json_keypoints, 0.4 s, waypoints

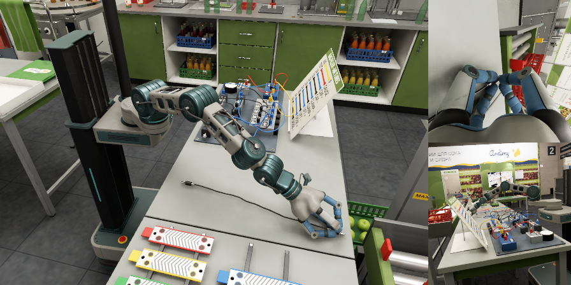R 817 -441 874, 80 -20 -56, 21 -78 59, 11, tips 0 -19 154, 11 0 151, 0 11 151, -19 0 155. Base. Camera 563 -1046 1584, -13 80 -59, 99 16 -1
{"arm": {"points": [721.1, -416.5, 941.2, 813.9, -428.9, 864.6, 820.5, -452.7, 882.5], "thumb": [0.0, -18.9, 154.4], "index": [11.0, 0.0, 151.0], "middle": [0.0, 10.6, 151.1], "ring": [-18.8, 0.0, 154.6]}, "base": [0.0, 0.0, 0.000]}

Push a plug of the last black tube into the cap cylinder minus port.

{"arm": {"points": [721.0, -416.8, 957.6, 814.2, -433.1, 883.1, 818.6, -448.8, 894.8], "thumb": [0.0, -15.0, 153.0], "index": [10.1, 0.0, 150.7], "middle": [0.0, 9.8, 150.8], "ring": [-9.6, 0.0, 150.0]}}
